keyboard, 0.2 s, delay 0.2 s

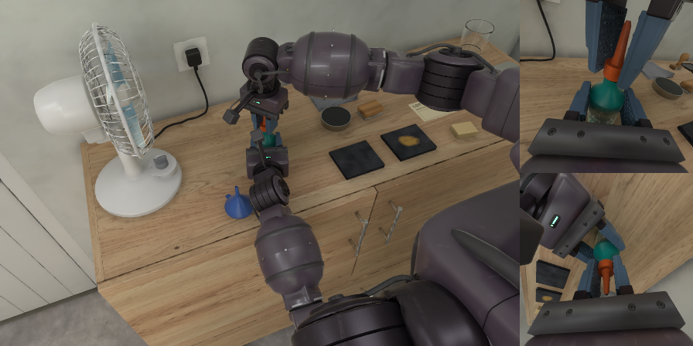R -17 629 662, 1 100 1, -85 0 52, 23. L -17 685 659, -3 9 100, 100 0 3, 47. Camera 745, -4 77 63, 100 5 0

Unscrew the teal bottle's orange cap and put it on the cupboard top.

R> d10 r7 w10 e4 x23 L> z29
